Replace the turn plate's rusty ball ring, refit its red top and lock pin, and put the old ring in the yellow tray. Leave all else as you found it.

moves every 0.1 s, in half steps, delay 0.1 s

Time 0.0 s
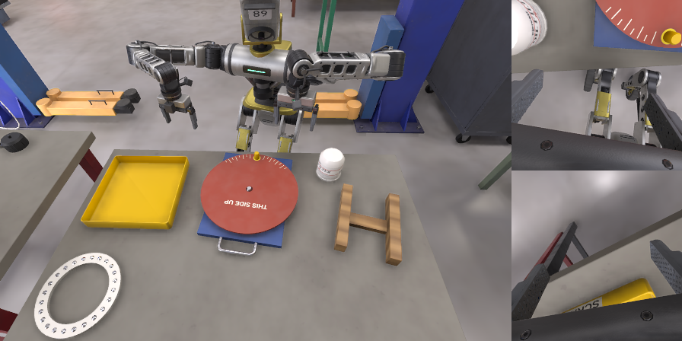C551 R421672452500600500594500466110e379627509 L528653424500600500406500534110e597610440

hold
R495492494496502498500 L501496494498496498500
R489478487491506495500 L505488485495492494500
R482462480485510489500 L507480473491486491500
R475448470477514486500 L510472461489480489500
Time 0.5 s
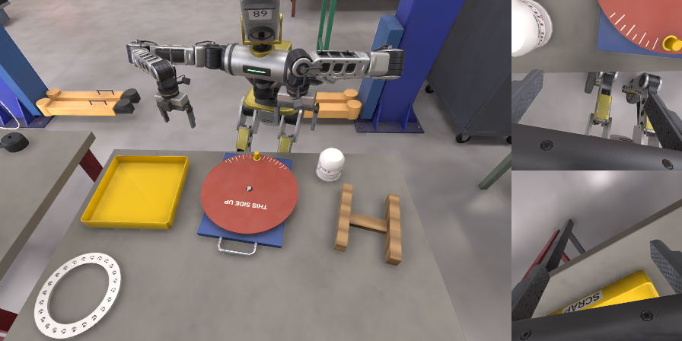C551 R420668450503600495593496463110e378627511 L528651421503600498405503530110e596609440

R470438465472516485500 L511468453486478485500
R468434465472518483500 L513466450485476485500
R466434463472518483500 L513464450485474485500
R466434463474516482500 L513464452484474483500e467458509
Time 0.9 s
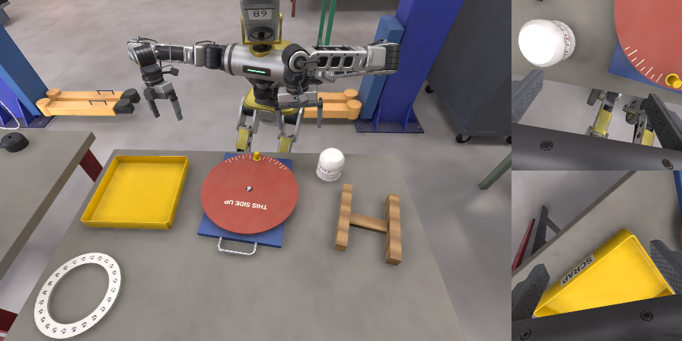C551 R413655443513596474586476454110e377627517 L531644411514598489402516511110e591604439

R466434463474516482500 L513464452484476483500e465454513
R466434465472518483500 L513462452485476485500e465466507
R468434465472518485500 L513464452485476485500
R468436465474516484500 L514466454485478485500
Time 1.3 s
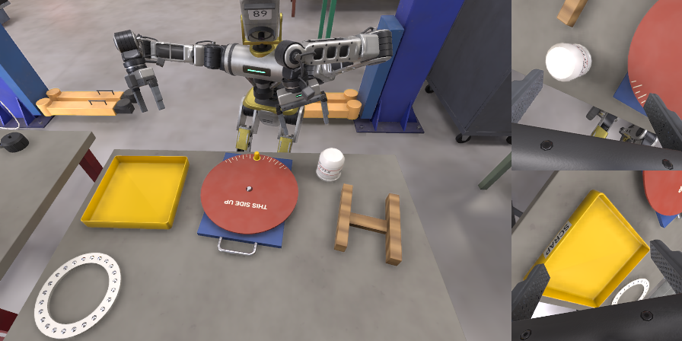C551 R406640435521586453575455451110e376627521 L534636400529594482404527490110e584596440

R473446472479514488500 L511474465489482489500
R482464482485510491500e501494508 L506482477493488493500e478484502
R491480489489506495500 L503490488495494494500e486486505
hold
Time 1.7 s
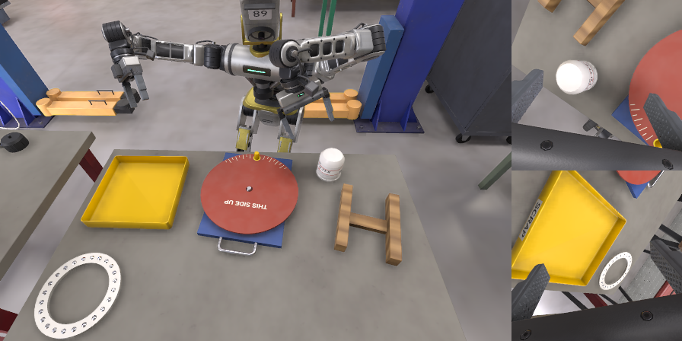C551 R401630430523577440566442452110e376626522 L536630394538590480409533476110e577593440

R500500498
hold
R500500500
B504500503
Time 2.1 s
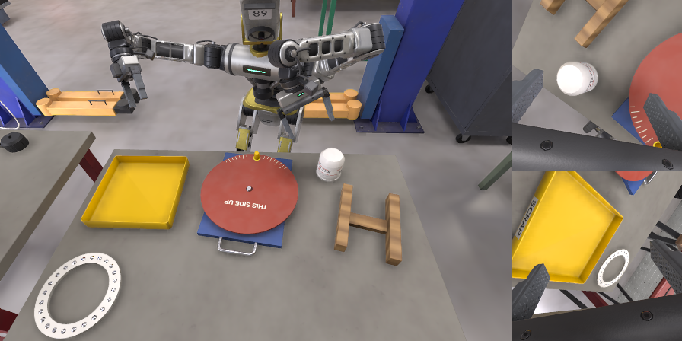C551 R400629429523576439566442452110e376626523 L536630393539590479409534476110e577592440

B514500511
B528501522
L502502496 B542501533
R501502494 B552502541
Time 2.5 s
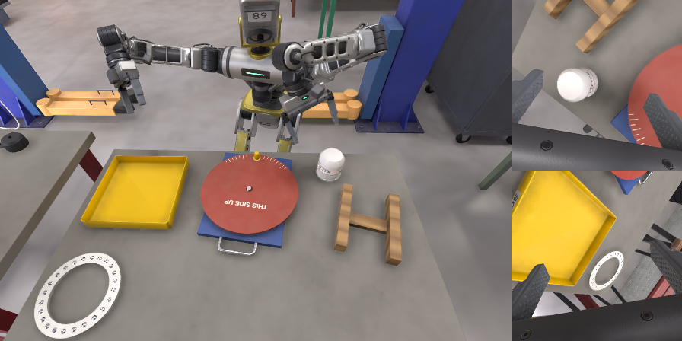C551 R402629417525576440568442456110e375626513 L540630387540590481410534472110e577592437

R502502496 L502502498 B557502545
B559502547
B558502546
B554503542
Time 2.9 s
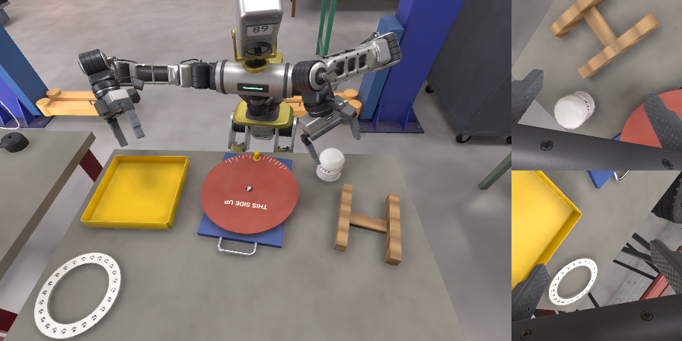C551 R411629378534576444574442465110e370626471 L551630369542590487415534460110e582592424

B545502536
B534501528
B521500517
R496498504 L496498502
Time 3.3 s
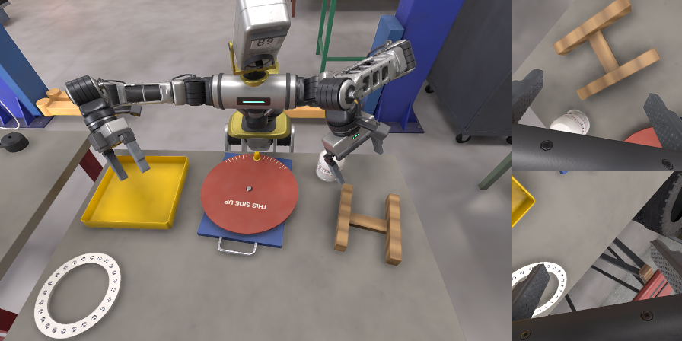C551 R421629352539576448577442473110e371626437 L561630356543590491420534451110e587592414

hold
hold
hold
hold
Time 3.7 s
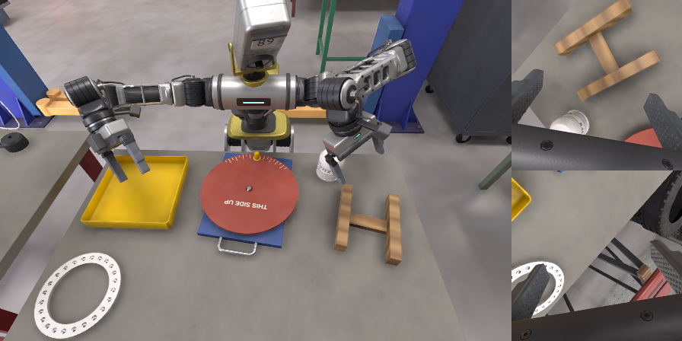C551 R421629352539576448577442473110e371626434 L561630356543590491420534451110e587592413

hold
R500502502500500500470 L498500502500500500460
R505510508506504497500 L489508509506504501460
R508518515510510495500 L478516520512510501460
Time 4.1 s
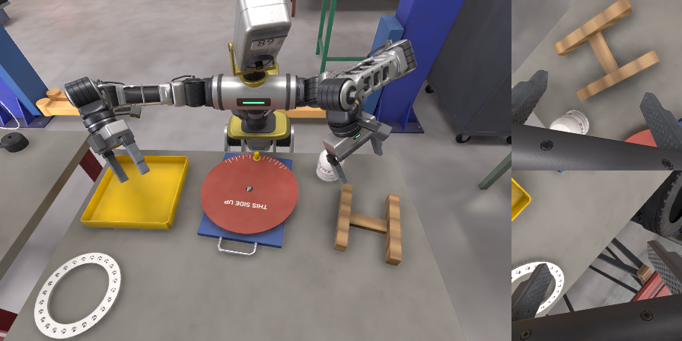C551 R421630352539576448576442473089e371626434 L561630356543590492420534451086e587592413

R512530523515516492500 L465524532518518500479e492496497
R515540531521522490500 L452530543522522502500e484486502
R517544534525524488500 L448534547524522504500e482490498
R517544534525524488500 L448536547526522503500e483500490
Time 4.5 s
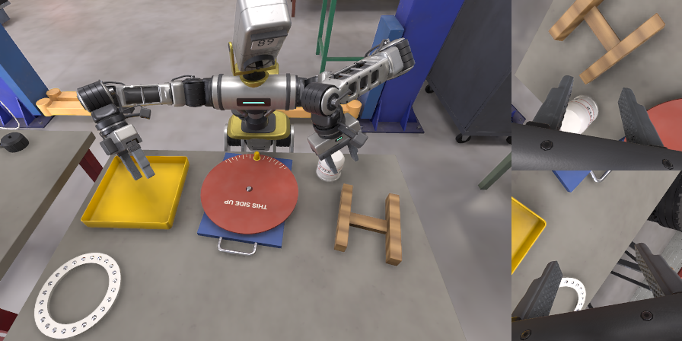C551 R424637357538580453568442455080e370627436 L552636364541591499414539468050e585591412

R519546534525524488500 L448536547526524503500e482504484
R520546536523522488500 L447536549526524503500e480504480
R520544536523522488500 L447534549526524503500e476506478
R519544534525524488500 L448534547526524503500e474508476
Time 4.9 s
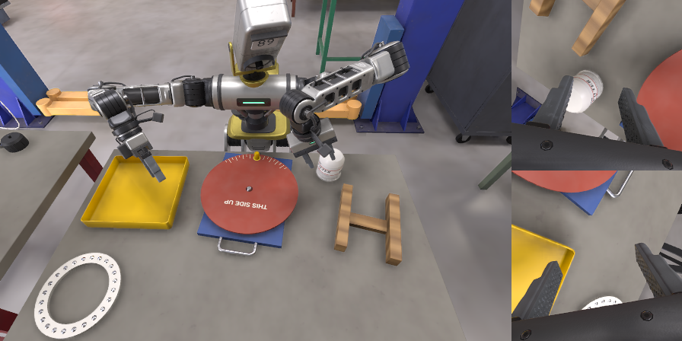C551 R428647365538584461552446434080e369630439 L541644375540591510409541493050e580591409

R521544534525524488500 L448534547526524503500e471510475
R520544536525524488500 L448536547526522503500e467510473
R520544536525524488500 L448536547526522503500
R519542534523522488500 L450534547526524503500
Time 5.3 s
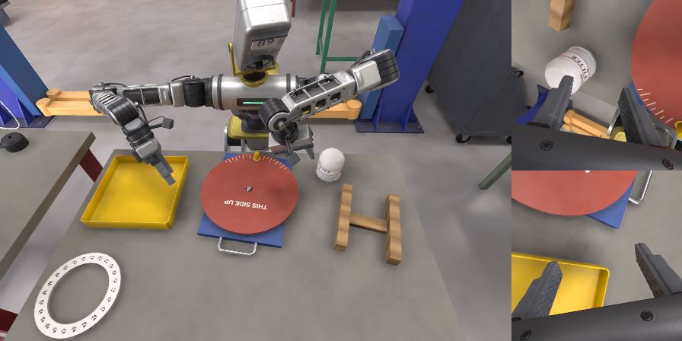C551 R433657373539587470533457416080e368632441 L529652385541589521409538517050e573593403

R519544534523522488500 L450534547527524505500
R520544536525524488500 L448532547526522503500
R522542536525524488500 L448532547526522503500
R521542534525524488500 L450534547526524503500
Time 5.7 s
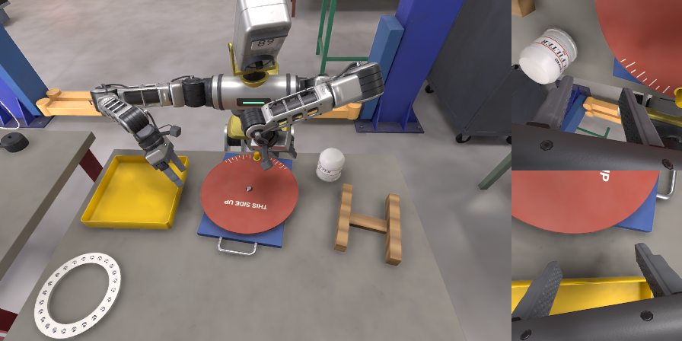C551 R437666381543588479513471405080e367634444 L518659396544585531414530540050e564597396

R521542534523524488500 L450534547526524503500e444526477
R519542534523522490500 L450532547526524503500e440528480
R515544529523522490500 L450532547526524503500e440534480
R512542519521522488500 L450534545526522503500e438538480
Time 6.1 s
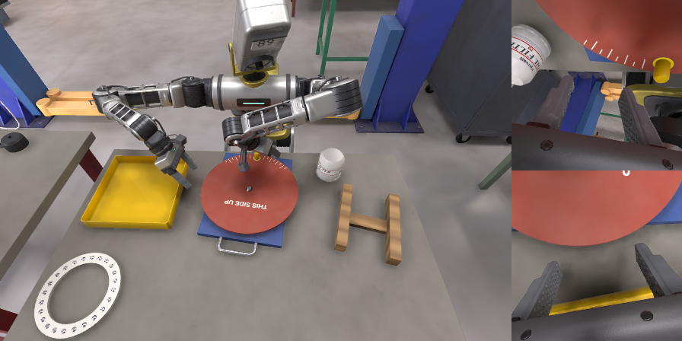C551 R442676388548587487494488401080e366637446 L507667407548579539423517561050e551603391

R507534511515516490500 L452532545524522504500
R502522504510510495500 L456530541522520504500
R500510500 L467522529518516502500
R500502500502500500500 L480514520512510503500
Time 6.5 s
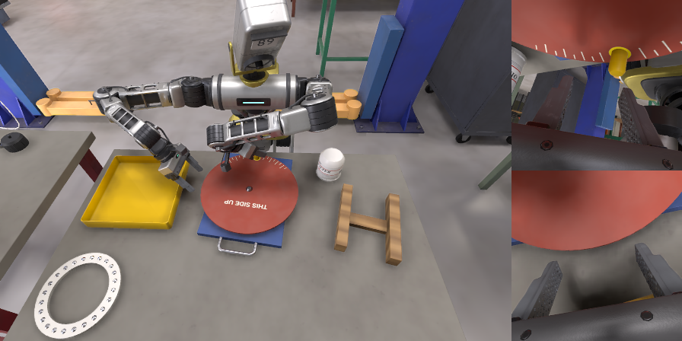C551 R443682390551585490483499402080e366639448 L497673416553572544433503575050e538612387

R500500500 L491506511
hold
L500500498500500500500
L500500498
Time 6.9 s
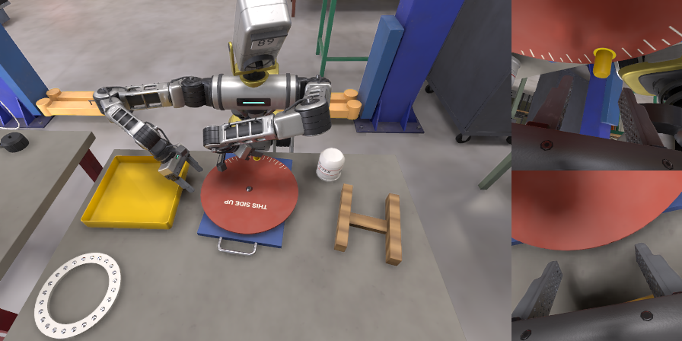C551 R443683390551585491483500401080e366639448 L495675418554571546436500577050e534615387

L500502500
L500512502
L500522502
L500528502
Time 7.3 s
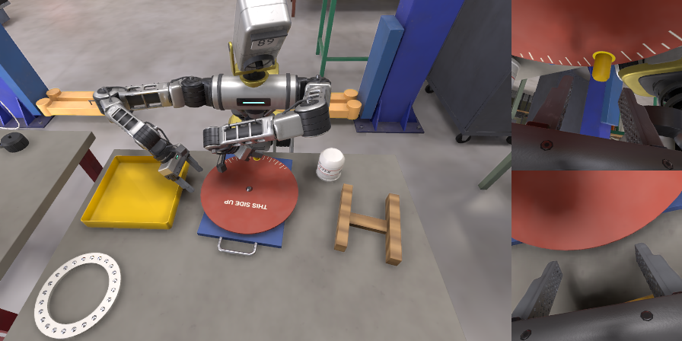C551 R443683390551585491483500401080e366639448 L495676418554571546436500577050e534616387

L502530504
L502528504
L500522502
L498512502
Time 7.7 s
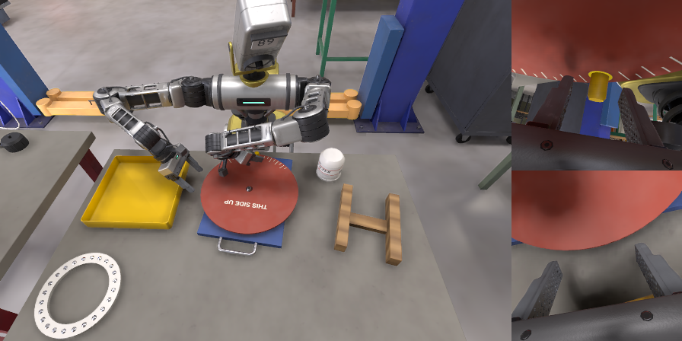C551 R443683390551585491483500401080e366639448 L495683418554571546436500577050e533619386

hold
hold
hold
L500500500500500500460
L500500500500500500460
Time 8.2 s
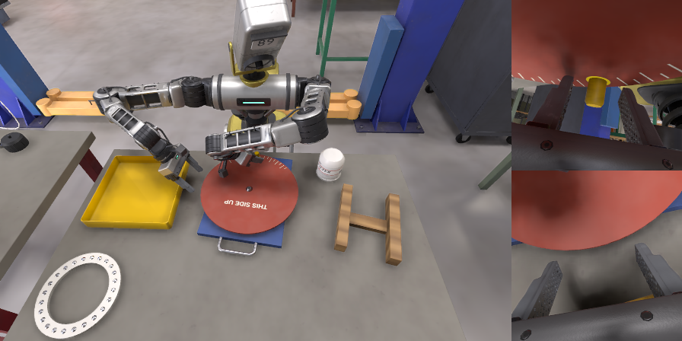C551 R443683390551585491483500401080e366639448 L495684419554571546436500577050e532620385

L500500500500500500460
L500500500500500500480
hold
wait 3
L500480500e503482506
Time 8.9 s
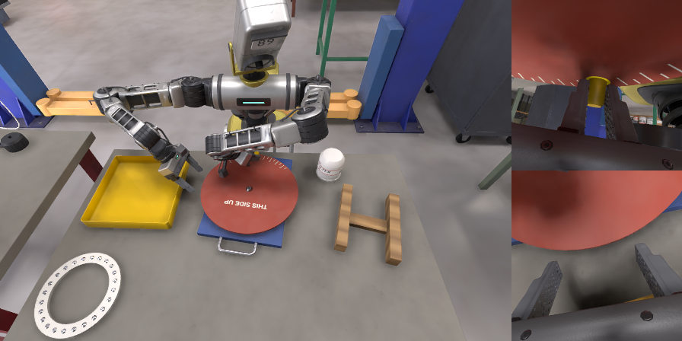C551 R443683390551585491483500401080e366639448 L495684419554571546436500577018e532620385

L500458500
L502446500
L506442499500500500500
L520444496494500505500
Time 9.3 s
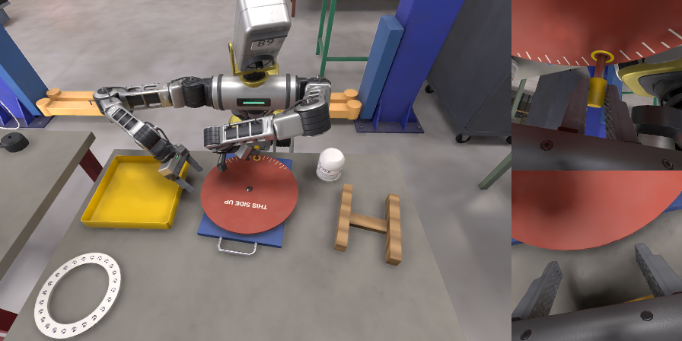C551 R443683390551585491483500401080e366639448 L495674419554571545436500577018e534615387

L538450494491500511500
L563458490486500517500e596452513
L585464486480500524500e625454522
L593468485478500526500e642468532
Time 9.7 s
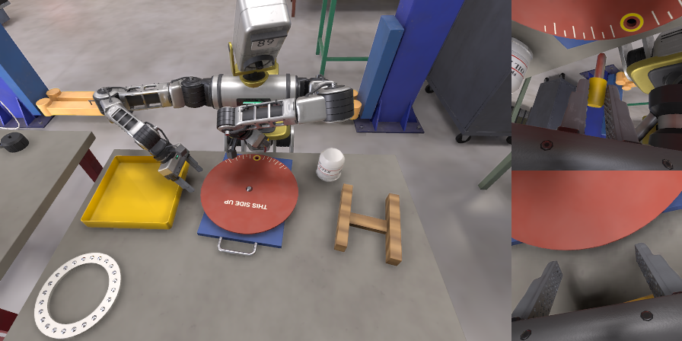C551 R443683390552585491483500401080e366639448 L506664417546580538436500577018e547607389

L595470485478500526500e647484544
L597472484476500526500e648500556
L597476482476500526500e650518570
L599484482478500526500e645540582
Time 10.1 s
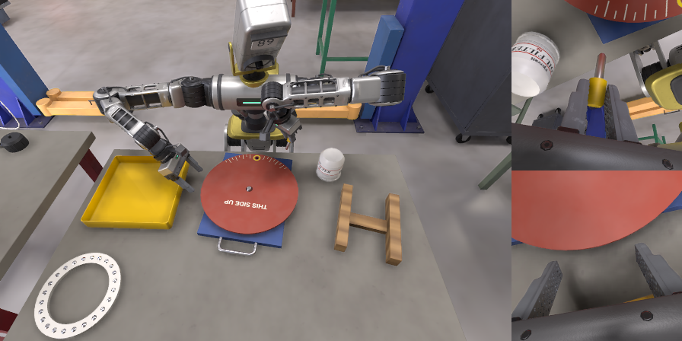C551 R443682390552585491483500401080e366639448 L527658414527594523436500577018e580602399

L601488482478500526500e638560597
L601492482476500526500
L601498482476502526500
L601500480476502526500
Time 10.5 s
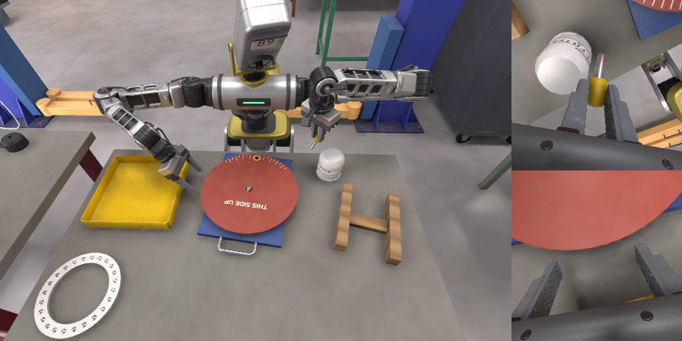C551 R443682390552585491483500401080e366639448 L549655410506600506436499577018e611615420

L601502482478500526500
L603502482478500524500
L603500482476500524500
L603500482476500526500e496588601
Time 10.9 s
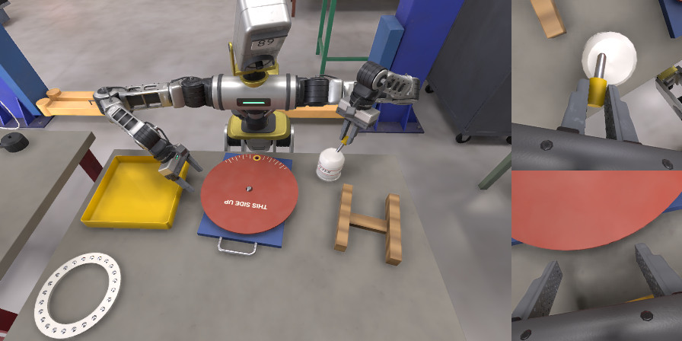C551 R443682390552585491483500401080e366639448 L571656406485598488436500577018e624639449

L601504482478500526500e486568588
L589518483478500526500e481546590
L575532485476500526500e475530593
L553556489475498529500e465536590
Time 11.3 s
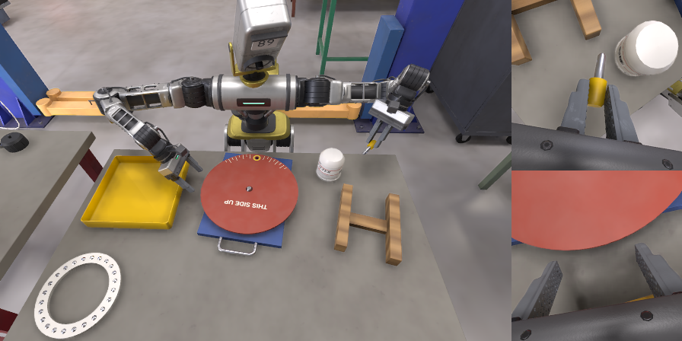C551 R443683390551585491483500401080e366639448 L591658403465589472436500577018e622654470

L531576491477498528500e459548576
L515586492478500524500e458552560
L505586493482500522500e459552548
L502576498489500513500
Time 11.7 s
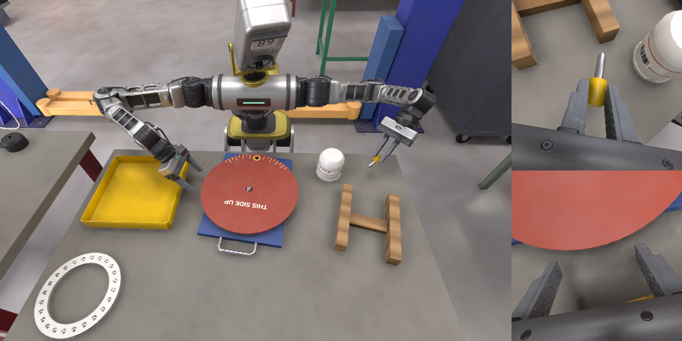C551 R443682390551585491483500401080e366639448 L597675401448574457436500577018e613664487

L500566500
L500558500
L500550500
L500538502e491512507
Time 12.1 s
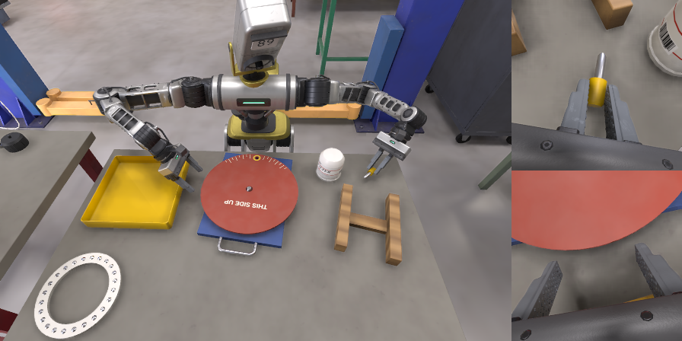C551 R443683390551585491483500401080e366639448 L597689400446571455436500577018e608669492

L500524502
L500512500
hold
hold
L500500500500500500500
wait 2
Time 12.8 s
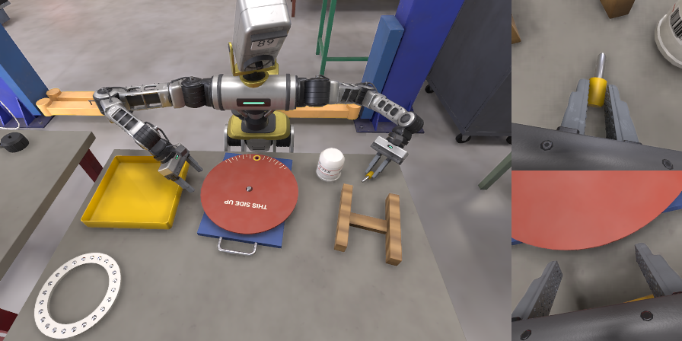C551 R443683390551585491483500401080e366639448 L597693401446571455436500577018e607670493

hold
L500500500500500500527
hold
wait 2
L500494500
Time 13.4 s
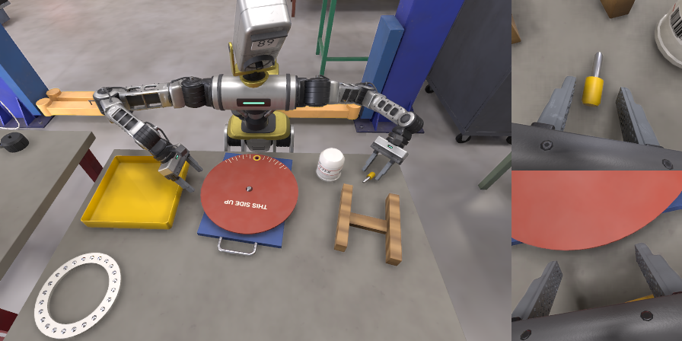C551 R443683390551585491483500401080e366639448 L597693401446571455436500577045e607670493

L500478500
L500458500500504500500
L498436500502514496500
L487432489501522494500e538470452
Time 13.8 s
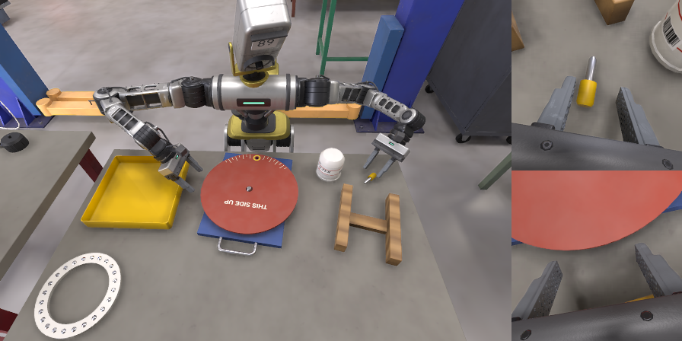C551 R443682390551585491483500401080e366639448 L597688401445571455437500578045e608669492

L466452459501522494500e544468433
L451474432502522496500e547462421
L442490421502520496500e544454413
L436498422501518494500e535450410
